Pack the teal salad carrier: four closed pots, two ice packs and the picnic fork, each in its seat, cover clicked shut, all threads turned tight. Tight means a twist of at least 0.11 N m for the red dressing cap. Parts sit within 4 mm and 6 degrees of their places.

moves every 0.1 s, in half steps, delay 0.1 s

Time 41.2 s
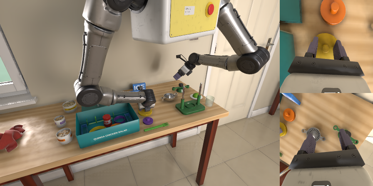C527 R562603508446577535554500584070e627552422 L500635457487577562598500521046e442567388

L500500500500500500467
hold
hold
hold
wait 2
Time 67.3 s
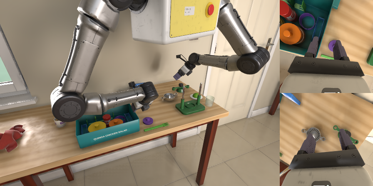C527 R562603508446577535554500584070e627553422 L496614426468578554586500551046e443566361

L539558512498502499500
L517550506
L509536504
L506518501
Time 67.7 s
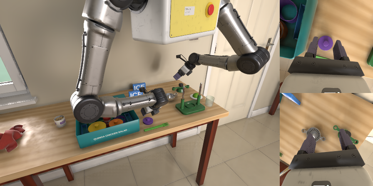C527 R562603508446577535554500584070e627553422 L504625429469579553587501550046e450569364

L503506499
hold
hold
L495510506
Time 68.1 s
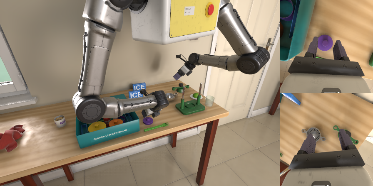C527 R562603508446577535554500584070e627553422 L504627429469579553587500550046e450569364

L491522514
L490528515
L495528511501502498500
L496526505
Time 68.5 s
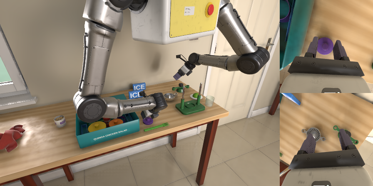C527 R562603508446577535554500584070e627553422 L503632431470579554587500549046e450570366

L496522503500500500500
hold
hold
hold
